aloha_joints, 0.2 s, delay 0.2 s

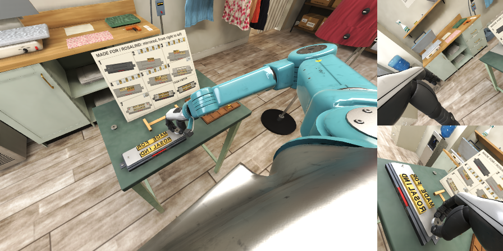R joints 80 65 -100 129 34 -54 65, 424 -222 44, 0 0 -100, 95 30 0, 17, tips 14 30 124, 23 62 125, 6 64 125. L joints 104 56 -51 94 75 -105 30, 504 352 420, 0 0 -100, -100 0 0, 96, tips 15 12 123, 21 -106 124, 4 -106 125. Torso joints 330. Base. Head -38 52. Camera 119 -46 519, 49 -38 -79, -61 -79 0
[1.817, 0.983, -0.882, 1.638, 1.306, -1.835, 0.525, 1.00, 0.015, 0.012, 0.123, 0.021, -0.106, 0.124, 0.004, -0.106, 0.125, 1.391, 1.141, -1.753, 2.252, 0.594, -0.949, 1.128, 0.18, 0.014, 0.030, 0.124, 0.023, 0.062, 0.125, 0.006, 0.064, 0.125, 0.330, 0.000, 0.000, 0.000, -0.660, 0.906]

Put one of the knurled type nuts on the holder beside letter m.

[1.816, 0.983, -0.882, 1.637, 1.306, -1.834, 0.524, 1.00, 0.015, 0.012, 0.123, 0.021, -0.106, 0.124, 0.004, -0.106, 0.125, 1.296, 0.900, -1.659, 2.260, 0.510, -1.602, 1.847, 0.03, 0.018, 0.042, 0.121, 0.022, 0.056, 0.123, 0.006, 0.058, 0.123, 0.331, 0.000, 0.000, 0.000, -0.658, 0.905]
